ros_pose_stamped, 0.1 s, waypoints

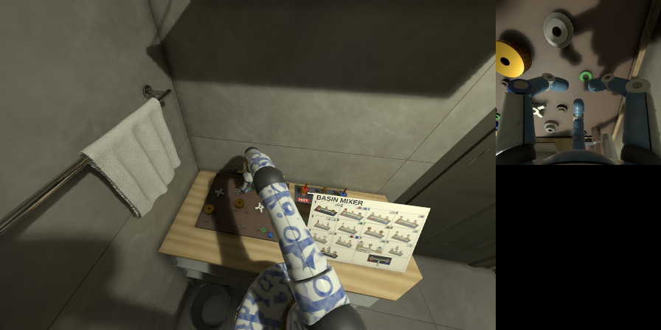R 623 255 41, -1 0 -100, 83 -56 -1, 33, tips 0 -25 132, 21 12 132, -21 12 133. Base. Camera 20 165 834, 70 13 -71, 18 -98 0
pose: {position: {x: 0.6228, y: 0.2548, z: 0.0411}, orientation: {x: -0.882, y: -0.471, z: 0.004, w: 0.005}}
gripper: {position: 0.0327}
thumb: {thumb_x: 0.0000, thumb_y: -0.0245, thumb_z: 0.1325}
index: {index_x: 0.0212, index_y: 0.0122, index_z: 0.1325}
middle: {middle_x: -0.0208, middle_y: 0.0123, middle_z: 0.1326}
base: {forward: 0.0000, left: 0.0000, turn_left: 0.000}

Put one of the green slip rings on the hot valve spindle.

pose: {position: {x: 0.6305, y: 0.2593, z: 0.0383}, orientation: {x: -0.902, y: -0.431, z: 0.004, w: 0.005}}
gripper: {position: 0.0330}
thumb: {thumb_x: 0.0000, thumb_y: -0.0244, thumb_z: 0.1324}
index: {index_x: 0.0206, index_y: 0.0124, index_z: 0.1326}
middle: {middle_x: -0.0207, middle_y: 0.0122, middle_z: 0.1326}
base: {forward: 0.0000, left: 0.0001, turn_left: 0.001}
